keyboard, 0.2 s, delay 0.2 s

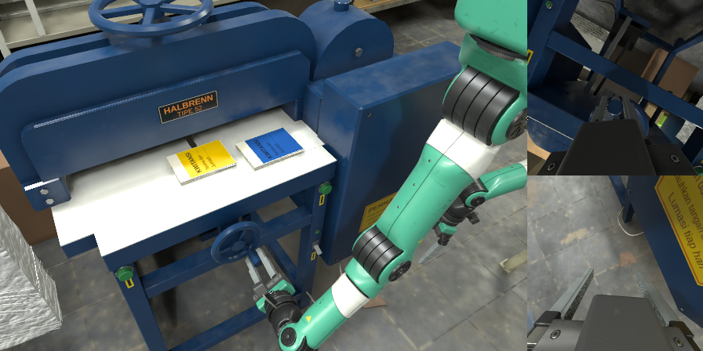R 455 977 703, -31 95 -3, -1 3 100, 80. L -18 818 557, -36 19 91, -73 55 -40, 25. Base. Camera 1388, 0 70 72, 100 0 0

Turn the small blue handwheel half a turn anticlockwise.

L> d6 r16 w3 i9 l15 x6
